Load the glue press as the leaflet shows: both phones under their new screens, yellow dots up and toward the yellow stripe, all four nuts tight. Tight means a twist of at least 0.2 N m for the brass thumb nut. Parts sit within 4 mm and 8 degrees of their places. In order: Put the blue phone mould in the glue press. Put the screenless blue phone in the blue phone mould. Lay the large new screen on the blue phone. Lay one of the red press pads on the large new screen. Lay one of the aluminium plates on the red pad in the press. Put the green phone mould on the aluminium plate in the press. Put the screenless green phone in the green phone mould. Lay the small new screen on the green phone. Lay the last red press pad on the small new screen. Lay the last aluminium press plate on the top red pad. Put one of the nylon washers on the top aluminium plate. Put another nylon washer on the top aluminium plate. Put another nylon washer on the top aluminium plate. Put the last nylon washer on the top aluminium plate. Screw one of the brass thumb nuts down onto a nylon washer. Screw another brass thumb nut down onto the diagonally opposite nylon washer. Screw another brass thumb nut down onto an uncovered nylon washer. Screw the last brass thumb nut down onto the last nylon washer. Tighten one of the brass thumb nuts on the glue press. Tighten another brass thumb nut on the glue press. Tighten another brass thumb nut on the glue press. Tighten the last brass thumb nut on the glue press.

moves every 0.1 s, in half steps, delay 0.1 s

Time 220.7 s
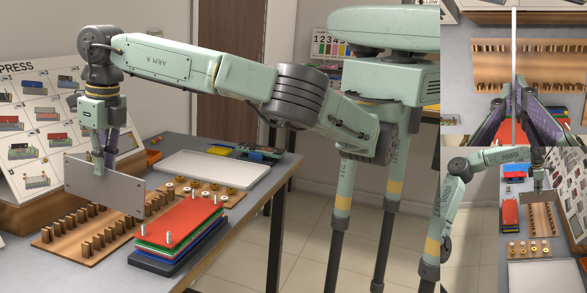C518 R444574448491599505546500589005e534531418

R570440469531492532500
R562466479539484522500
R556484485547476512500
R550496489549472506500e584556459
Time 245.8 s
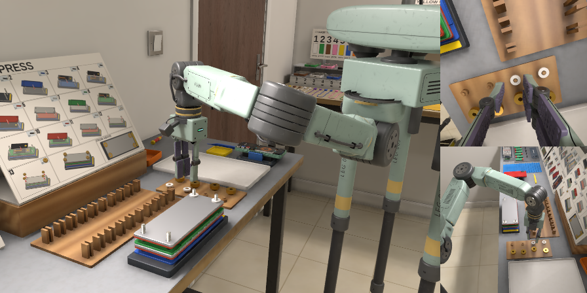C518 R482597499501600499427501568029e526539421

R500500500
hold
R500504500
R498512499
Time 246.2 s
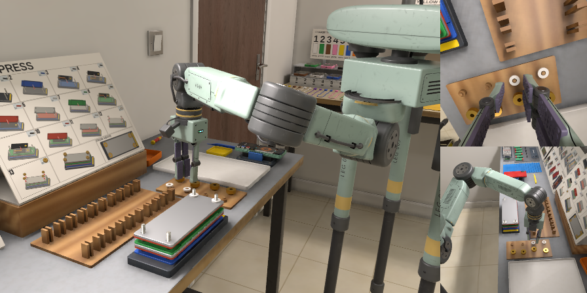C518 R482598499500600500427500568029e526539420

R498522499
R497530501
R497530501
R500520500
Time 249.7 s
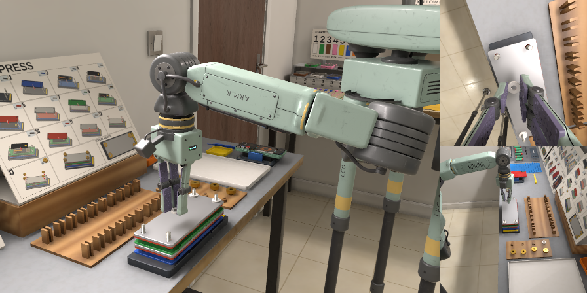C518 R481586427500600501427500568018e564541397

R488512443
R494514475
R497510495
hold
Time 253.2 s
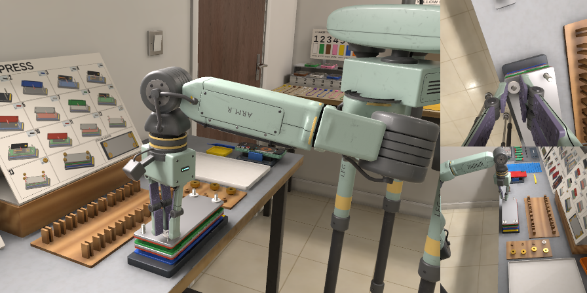C518 R479591417500600500427500568018e566544396

R500504500
R500504500
R500504500
R500506500
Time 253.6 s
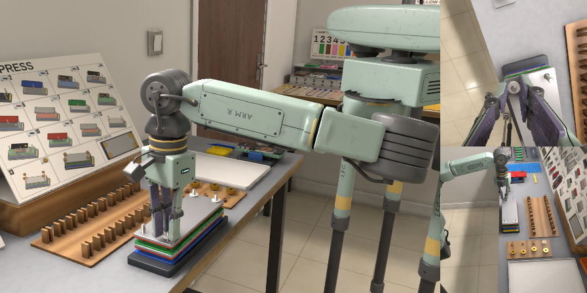C518 R479592417500600500427500568018e566544396

hold
R500504500
R500504500
R500506500
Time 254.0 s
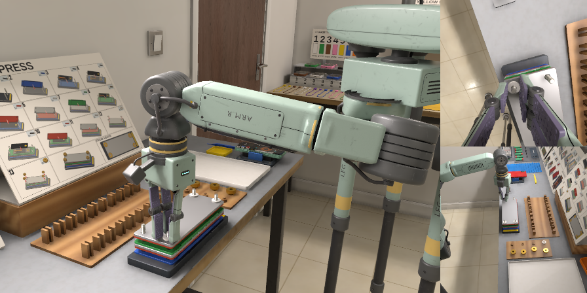C518 R479593417500600500427500568018e566545396

hold
R500504500
R500504500
R500506500
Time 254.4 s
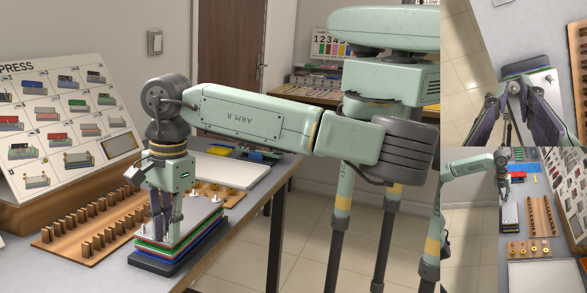C518 R479593417500600500427500568018e566545396

hold
R500506500
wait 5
R500500500
hold
hold
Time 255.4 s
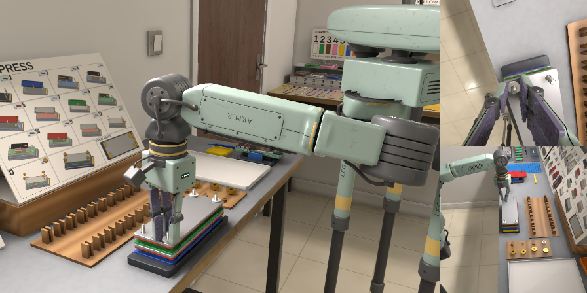C518 R479593417500600500427500568018e566545396

hold
hold
R500502500500500500515
R500502500500500500511
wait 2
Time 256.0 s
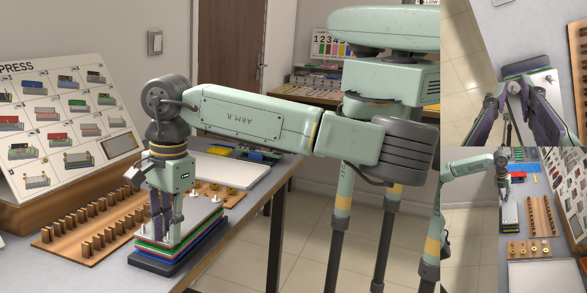C518 R479594417500600500427500568024e566545396

R498500499500506500500
R500488500500544500500
R499472502500584500500
R502466511500576500500
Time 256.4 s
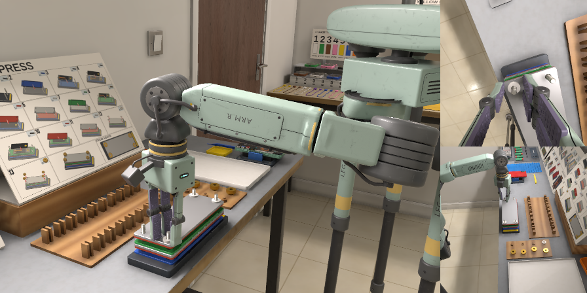C518 R479593417500600500435500576029e566546396

R506472525500542500500
R512482557500524500500
R520488585500524500500
R525494606500526500500
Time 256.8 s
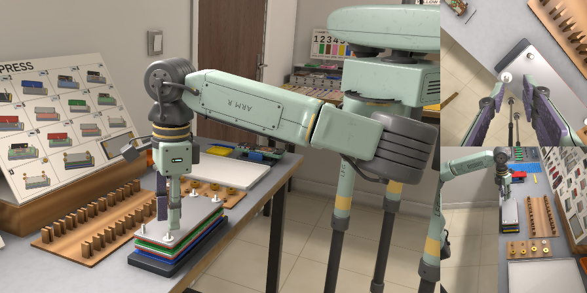C518 R480587423500600500470500595029e565544396

R526498610500526500500
R529500615500528500500
R527498613500528500500
R527498613501528498500e454496518
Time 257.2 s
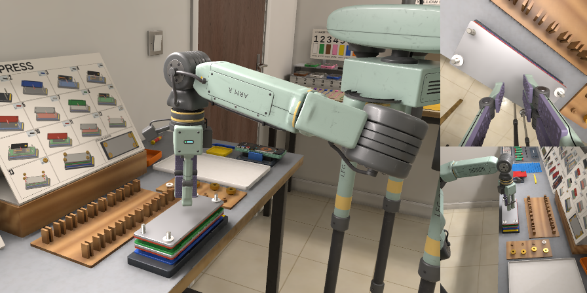C518 R486586446499600499489501599029e561542398

R525500614503528499500
R517502611503528499500
R505504605501528498500
R478512602501528498500
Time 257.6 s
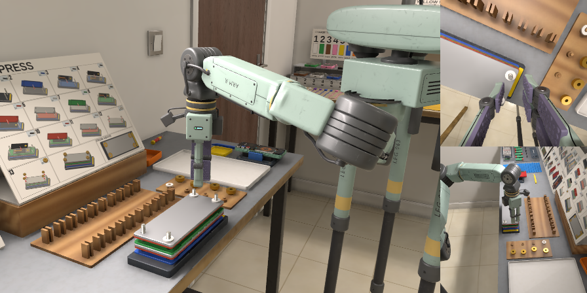C518 R491586469499600499510501599029e550540403

R452518593502528501500
R435522592502528501500
R430524588502528501500
R432528583502526501500
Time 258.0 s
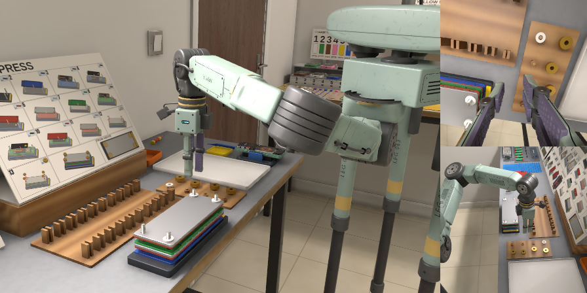C518 R483589490500600499530501595029e532540415

R440532571501522503500
R459534547501514503500
R478530522501508503500e477524518
R491520508
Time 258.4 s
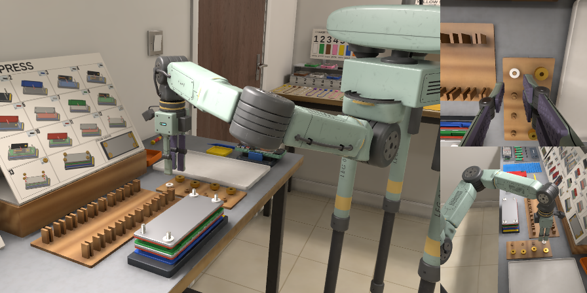C518 R472595504500600500544500590029e518543428

R497508501
hold
hold
R496508499
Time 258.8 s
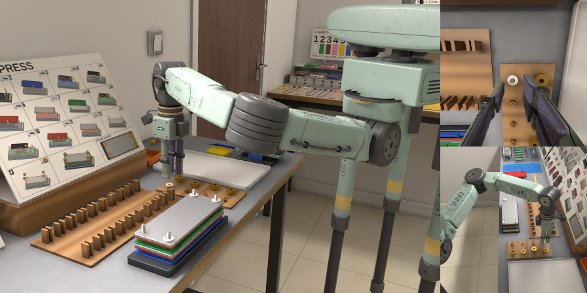C518 R470598506500600500546500589029e517545428

R496518499
R496526499
R497528497
R499524497
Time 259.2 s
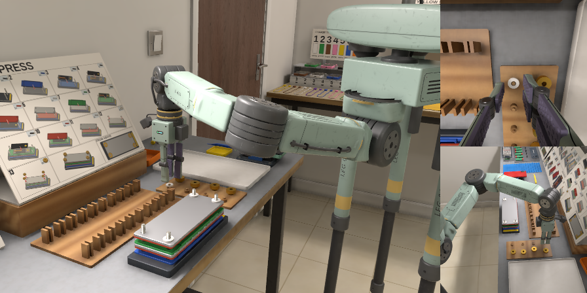C518 R470601505500600500546500589029e517547428

R500514500
R500506500
hold
hold
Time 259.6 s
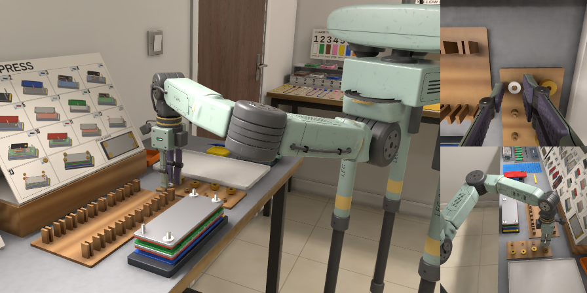C518 R469605505499600500546500589029e517548428

R500500500500500500484
hold
hold
hold
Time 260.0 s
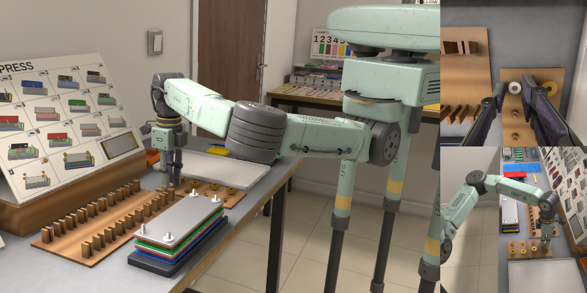C518 R469605505499600500546500589021e517548428

hold
hold
R500500500500500500493
R500500500500500500504
hold
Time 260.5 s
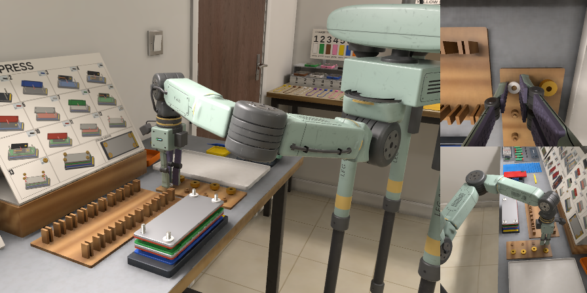C518 R469605505499600500546500589017e517548428

hold
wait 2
R501484496
R504464487
R513442462
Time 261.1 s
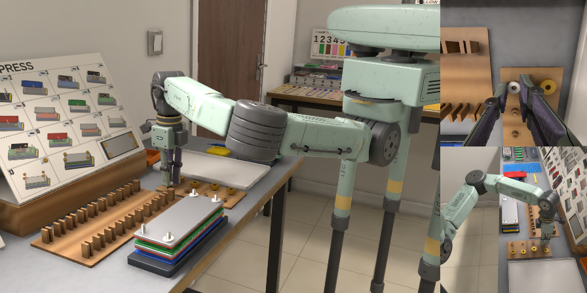C518 R470603505499600500546500589017e517548428

R523430438
R531434413
R531446401499500497500
R517466387
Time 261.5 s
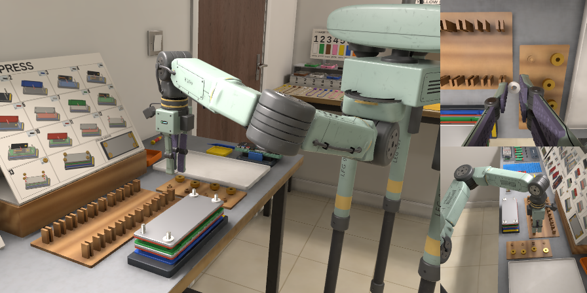C518 R475589490499600500546500589017e526542419

R499482384
R485494381
R480498377e558494465
R476500376e554488472
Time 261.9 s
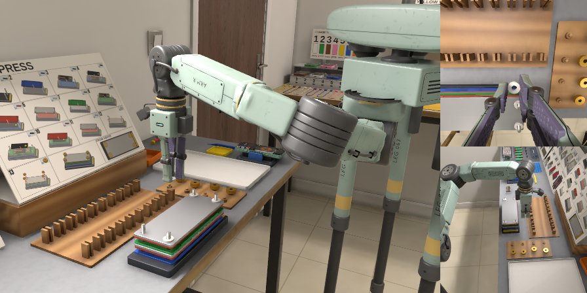C518 R475586469500600500546500589017e539543408

R476500378
R476502378
R477502380
R480504392
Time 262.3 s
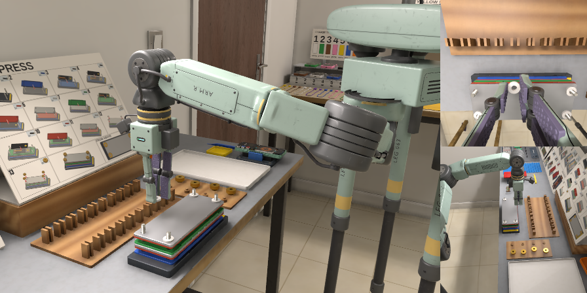C518 R469586440500600501546499589017e549542403

R483508408
R488514441
R496514475
R499508496
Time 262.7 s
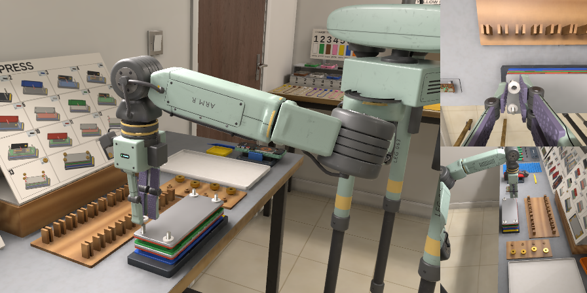C518 R466588423500600500546500589017e552545401

hold
hold
R499502502
R499506502
R499510502
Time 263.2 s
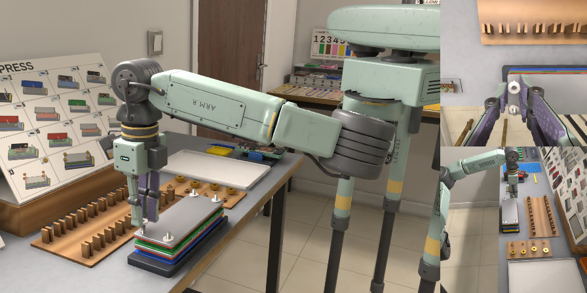C518 R466588423500600500546500589017e552545401

R500510500
R500512500
R498514499
R498512499
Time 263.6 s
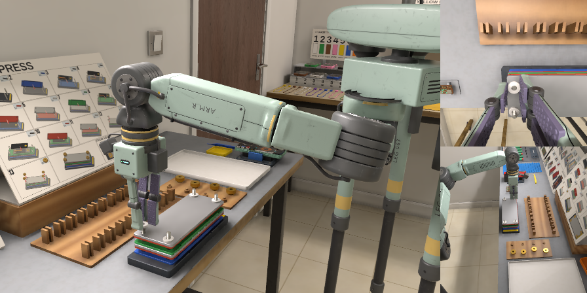C518 R466590423500600500546500589017e552546400

R497510501
R497510501
R497510501
hold
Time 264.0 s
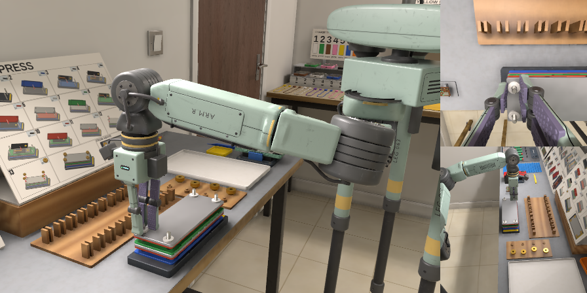C518 R466593423500600500546500589017e552547400

hold
hold
R500500500500500500500
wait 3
R500500500500500500517
hold
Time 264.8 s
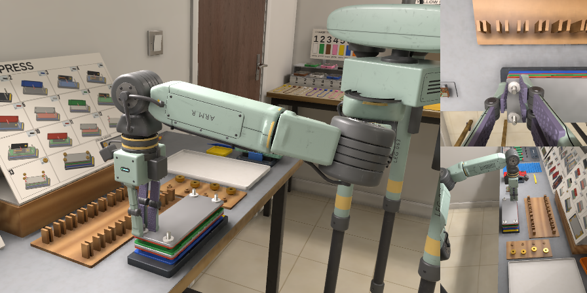C518 R466593423500600500546500589017e552547400

hold
hold
hold
hold
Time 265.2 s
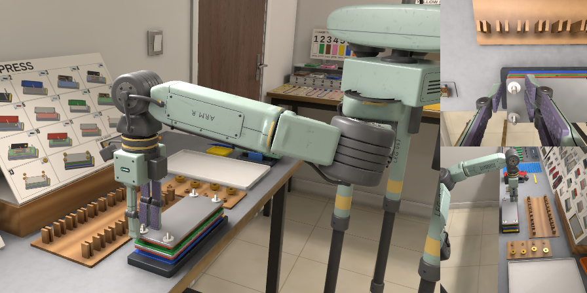C518 R466593423500600500546500589035e552547400

R500496500
R497482501
R501470504
R506468515
R517476531
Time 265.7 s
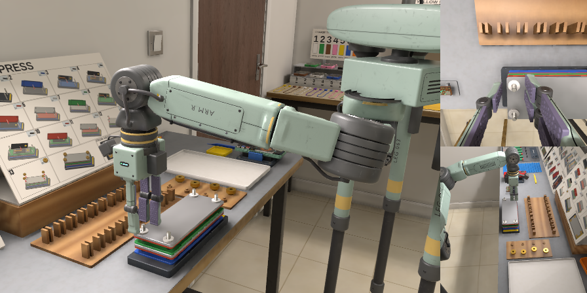C518 R466590424500600500546500589035e552546401

R533484560
R547490586502500501500
R555496599
R558498604
